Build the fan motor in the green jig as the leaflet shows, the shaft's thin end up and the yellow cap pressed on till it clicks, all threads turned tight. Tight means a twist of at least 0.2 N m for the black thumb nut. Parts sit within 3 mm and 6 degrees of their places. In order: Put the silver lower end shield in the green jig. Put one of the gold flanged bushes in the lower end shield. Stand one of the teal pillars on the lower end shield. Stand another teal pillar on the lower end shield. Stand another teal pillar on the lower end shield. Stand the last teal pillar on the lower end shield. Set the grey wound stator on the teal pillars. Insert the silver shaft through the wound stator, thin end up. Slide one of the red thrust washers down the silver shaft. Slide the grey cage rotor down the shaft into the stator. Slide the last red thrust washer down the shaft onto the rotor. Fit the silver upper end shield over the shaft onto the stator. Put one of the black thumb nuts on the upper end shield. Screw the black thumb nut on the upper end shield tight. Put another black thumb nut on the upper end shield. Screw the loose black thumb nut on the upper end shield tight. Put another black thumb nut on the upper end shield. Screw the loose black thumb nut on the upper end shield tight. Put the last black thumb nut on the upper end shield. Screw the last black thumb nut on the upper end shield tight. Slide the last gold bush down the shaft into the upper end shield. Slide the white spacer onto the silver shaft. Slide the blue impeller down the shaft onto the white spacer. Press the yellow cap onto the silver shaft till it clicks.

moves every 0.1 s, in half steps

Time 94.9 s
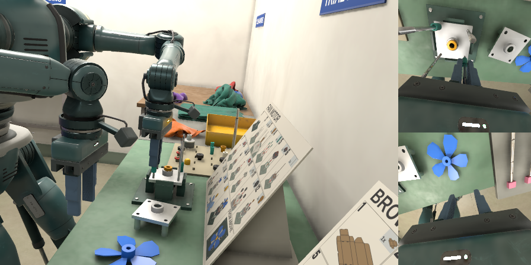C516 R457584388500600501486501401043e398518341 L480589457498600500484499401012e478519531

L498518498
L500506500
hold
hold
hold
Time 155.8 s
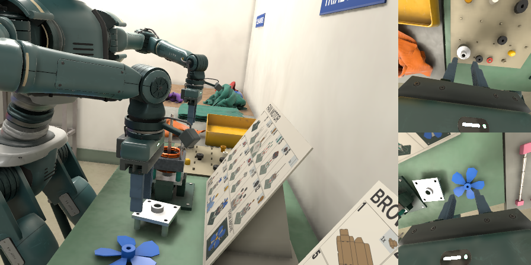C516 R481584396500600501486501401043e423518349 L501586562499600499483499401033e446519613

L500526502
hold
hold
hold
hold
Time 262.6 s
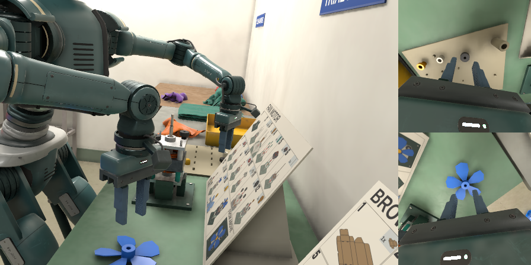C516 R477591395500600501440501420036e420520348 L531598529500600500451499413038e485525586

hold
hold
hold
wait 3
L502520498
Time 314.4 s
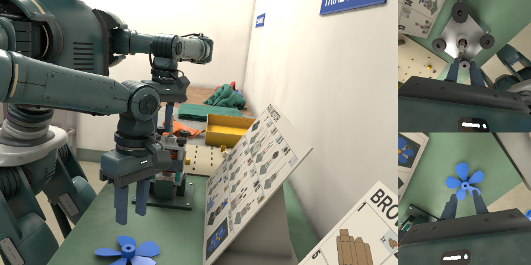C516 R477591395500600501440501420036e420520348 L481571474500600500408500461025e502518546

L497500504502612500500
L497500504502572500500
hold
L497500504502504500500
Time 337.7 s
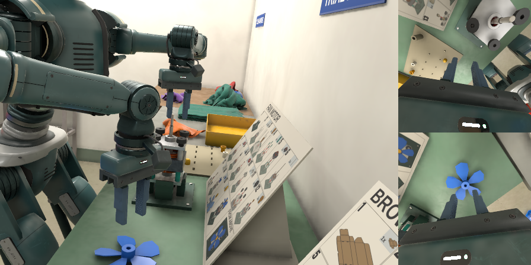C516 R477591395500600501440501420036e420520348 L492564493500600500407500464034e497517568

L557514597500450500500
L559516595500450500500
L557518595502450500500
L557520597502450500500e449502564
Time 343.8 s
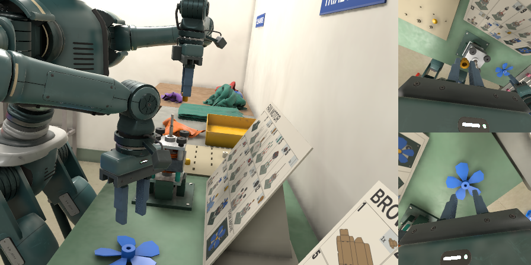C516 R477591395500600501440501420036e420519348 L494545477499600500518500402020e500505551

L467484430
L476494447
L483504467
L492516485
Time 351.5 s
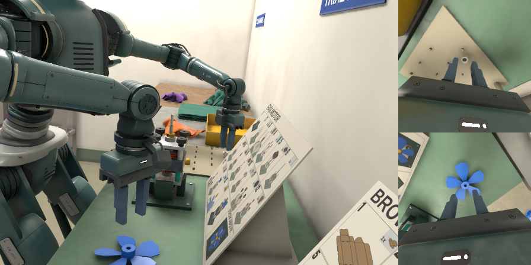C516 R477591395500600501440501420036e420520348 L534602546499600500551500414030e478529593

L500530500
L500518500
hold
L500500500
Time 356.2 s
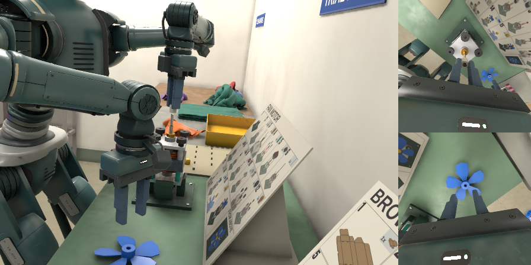C516 R477591395500600501440501420036e420519348 L488553465499600500550501414017e502507539

L500532500
L500538500
L500542500
L500542500
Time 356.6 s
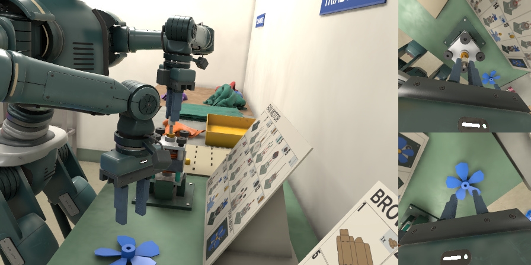C516 R477591395500600501440501420036e420519348 L488561465499600500550501414017e502511539

L500536500
L500526502
L500514500
L500504500
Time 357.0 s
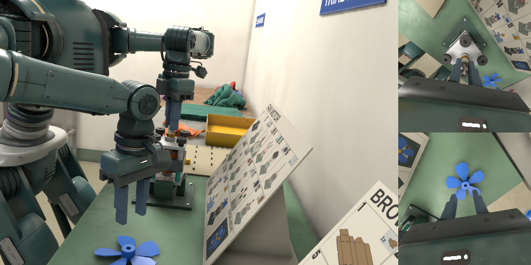C516 R477591395500600501440501420036e420519348 L488566465499600500550500414017e502514539

hold
hold
L500500500500500500510
hold
hold
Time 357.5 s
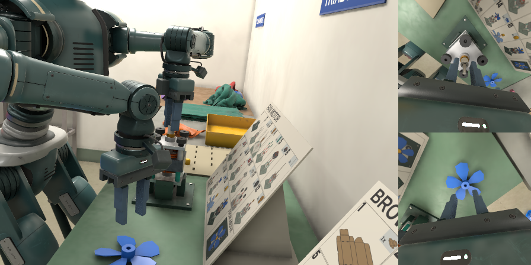C516 R477591395500600501440501420036e420519348 L488566465499600500550500414027e502514539

hold
L500488500
L500468500
L500452500
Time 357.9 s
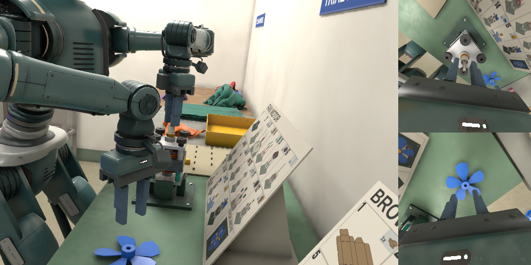C516 R477591395500600501440501420036e420519348 L488563465499600500550500414027e502512539

L500448500
L502454511500504500500
L505466529500508500500
L513482557500514500505e495490556
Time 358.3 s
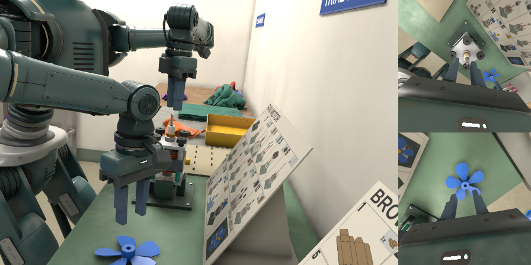C516 R477591395500600501440501420036e420519348 L489553469499600500547500412028e502508542

L517498580500520500500
L520512597500524500500
L521522603500524500500
R500506500 L522528601500524500500
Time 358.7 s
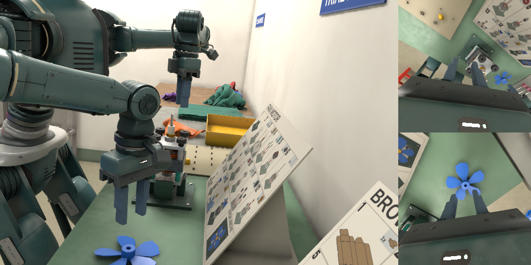C516 R477591395500600501440501420036e420519348 L493555487499600499533499406032e498510562

R500520500 L520534599500526500500
R498532498 L520538599502526500500
R498538498500502502500 L522542597502524500500
R498534500 L521548595502524500500
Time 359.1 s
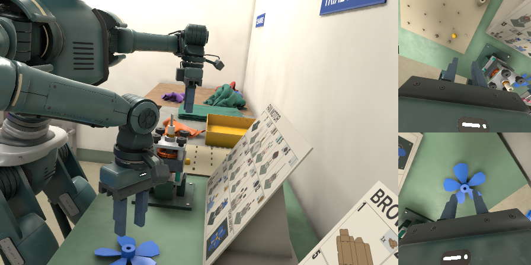C516 R477598395499600501439501421036e421521348 L498564510499600499513499401032e488517583

R500526500 L519554590500526500500
R500516500 L518562586500526500500e436518566
L515568580500524500500e441516553
L514570565502524498500e453516539
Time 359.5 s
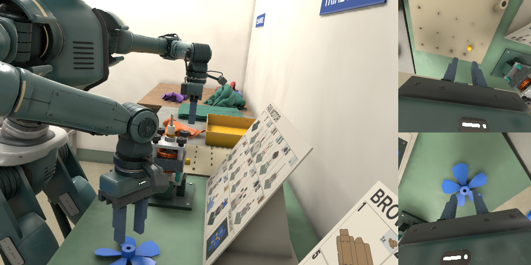C516 R477601395499600501439501421036e422522349 L501578528498600499495499400032e475521597

L511568546502520498500
L508558528500516500500
L504542515500510500500
L499524506500506500500
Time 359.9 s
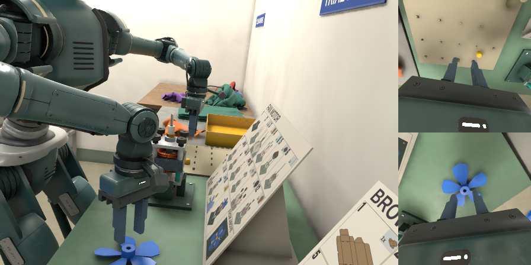C516 R477601395499600501439501421036e422522349 L503588533499600499485499401032e470525601

L500510500
hold
hold
hold
R500520500498500500500
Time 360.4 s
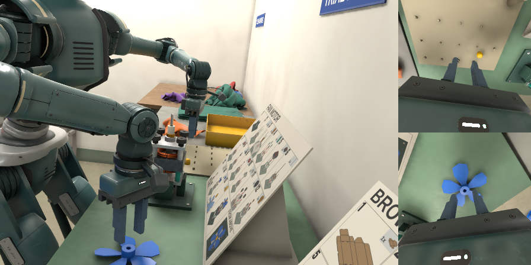C516 R477601395499600501439501421036e422522349 L503589533499600499484499401032e470525601

R500540498
R500542498
R500530500
R500516500
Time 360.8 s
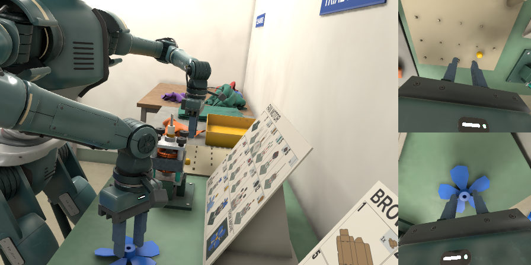C516 R477608395499600500439500421036e424524349 L503589533499600499484499401032e470525601

R500506500
hold
R500500500500500500464
hold
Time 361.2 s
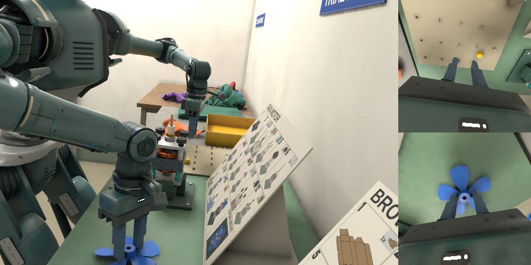C516 R477609395500600500439500421033e425524349 L503589533499600499484499401032e470525601

hold
hold
hold
hold
R500478502500498500500
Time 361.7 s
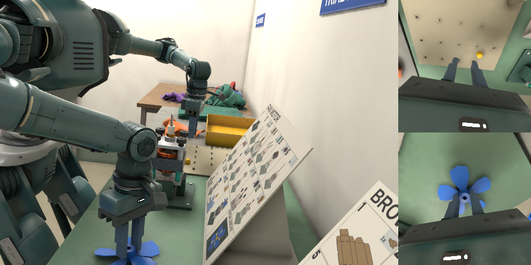C516 R477609395500600500439500421025e425524349 L503589533499600499484499401032e470525601

R499452504
R503424517500494500500
R505408531500490500500
R506404548500490500500
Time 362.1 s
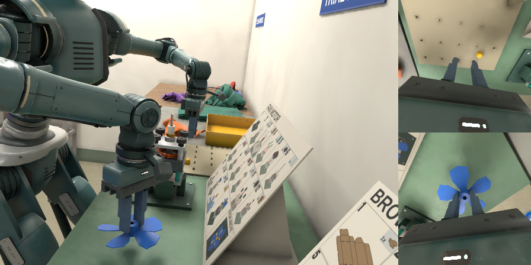C516 R477597397500600500442500419025e423521349 L503589533499600499484499401032e470525601

R508408560500490500500e543472509
R511414569500490500500e558470518
R514418575500490500500e571468526 L500500500
R513424581502490500500e576468533
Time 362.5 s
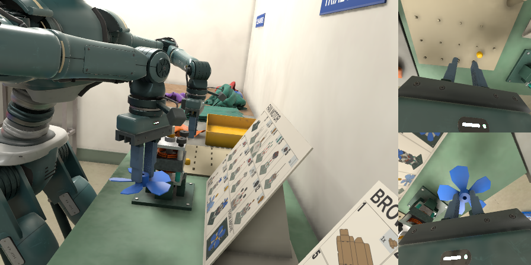C516 R480576412500600500449500414025e435515352 L502589533499600499484499401032e470525601

R514428585502490500500
R514432587502490500500
R516436590500490500500
R515438592500490500500
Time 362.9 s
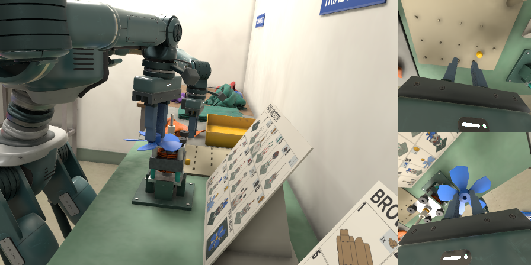C516 R482562429500600501455501411025e452507362 L503589533499600499484499401032e470525601

R515442594502490500500e573456573
R516444596502488500500
R516448596500488500500
R516456590500490500500
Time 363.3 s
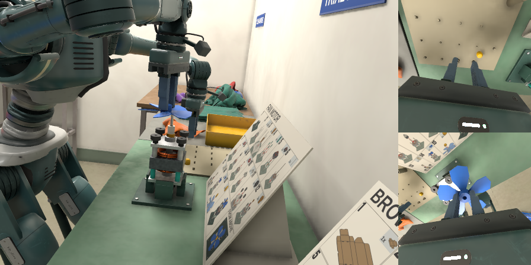C516 R486549451499600500463500407025e467498378 L503589533499600499484499401032e470525601

R513466581502492500500
R510482560502494500500
R508498540
R505514519
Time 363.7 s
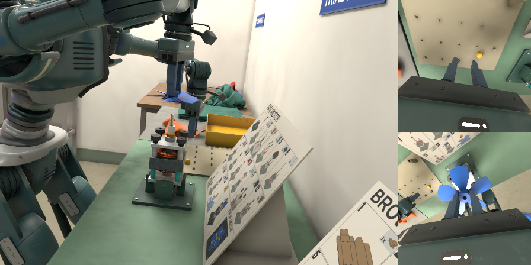C516 R488544465499600501467500406025e474495391 L503589533499600499484499401032e470525601

R501522506
R500516500
hold
hold
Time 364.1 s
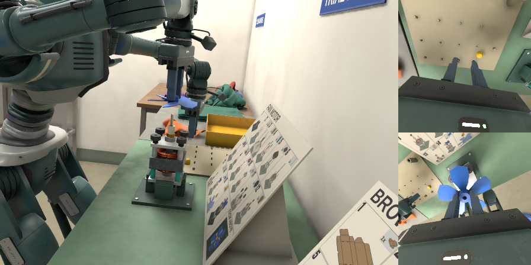C516 R488547466499600501467501406025e474497391 L503589533499600499484499401032e470525601

hold
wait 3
R502518498e499502496
R502536498500498498500
R502538498
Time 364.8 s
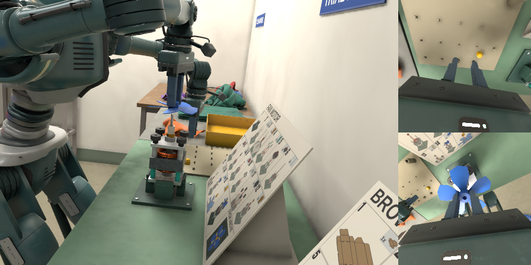C516 R489552465500600501468501405025e474498391 L503589533499600499484499401032e470525601

R500528500
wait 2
R500500500
hold
R500502500
R500508500
R500516500
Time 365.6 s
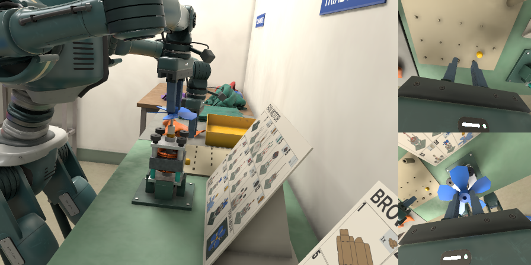C516 R489554465500600501468501405025e475500391 L502589533499600499484499401032e470525601

R500524500
R500534498500500502500
R498540498
R498540498
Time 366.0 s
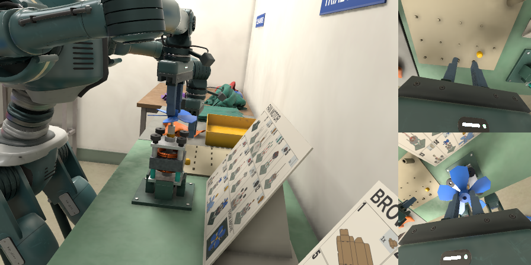C516 R489557466501600502468502405025e475501390 L502589533499600499484499401032e470525601

R498538498
R498538498
hold
hold
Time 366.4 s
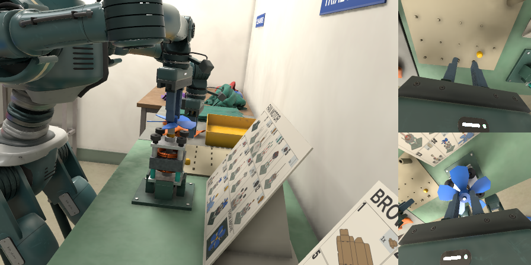C516 R489560466501600502468502405025e476503390 L502589533499600499484499401032e470525601

hold
R500528498
R500534498
hold
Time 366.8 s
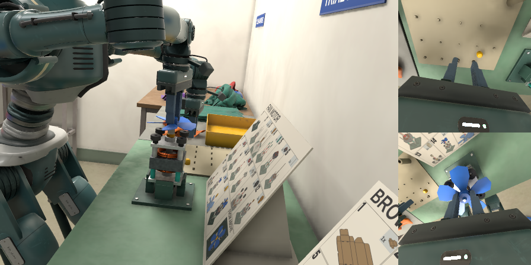C516 R489562466501600502468502405025e476504390 L502589533499600499484499401032e470525601

R498524498
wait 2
R500512498
R500502500500500502510
R500500500500500502509
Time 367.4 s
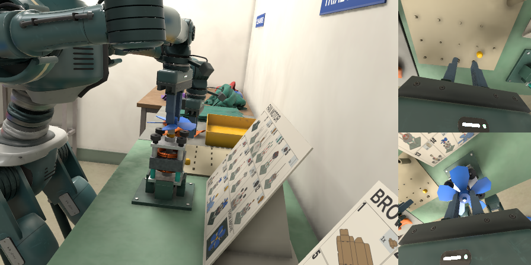C516 R489562466500600502468502405028e476504390 L502589533499600499484499401032e470525601

hold
hold
R500498500
R500484500
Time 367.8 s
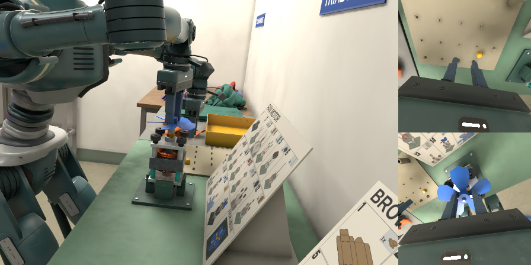C516 R489562466500600502468501405034e476504390 L503589533499600499484499401032e470525601

R500468500
R499464494
R497470483498498500506
R489478458500496500500
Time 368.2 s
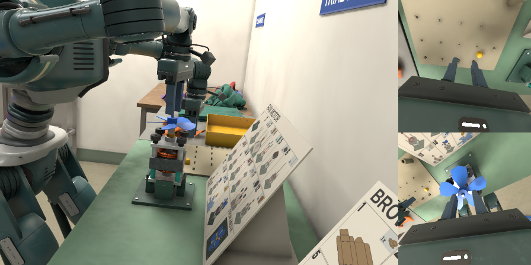C516 R489555464500600501468501405039e474501389 L503589533499600499484499401032e470525601

R485482433500496500500e460490439 L498502498
R480488412500494500500 L499506484
R478492403498492500500 L497512467
R478496399498492500500 L496518453500500498500
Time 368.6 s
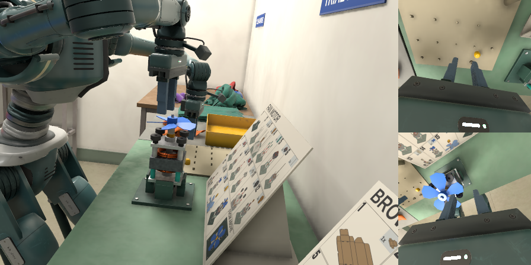C516 R485552447500600501473501404040e464501374 L502590530499600499484499401032e472526599

R479498397500492500500 L493522444
R477500397500492500500 L493528454
R477502397498492502500 L496532473
R478504399498494502500e408520446 L500530490
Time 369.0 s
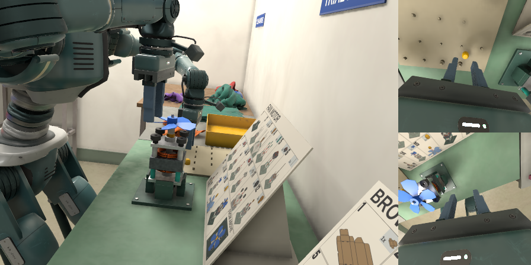C516 R480552425500600501478501402040e445506358 L501596521499600499484499401032e479530592

R478506399498494500500e400516453 L500522498500502500500
R478508399498492500500 L500512500
R478512401498492500500
R482514414500494502500
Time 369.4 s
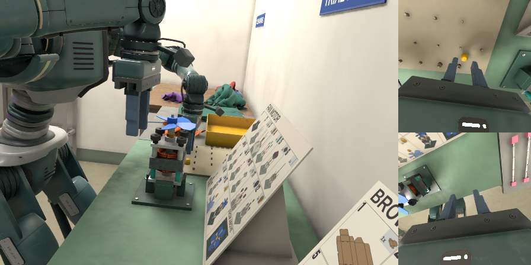C516 R476553404501600501484501401040e424511349 L501599521499600499483499401032e479532592

R483516430500494502500
R489516454498496500500
R494516473498498500500
R498510489
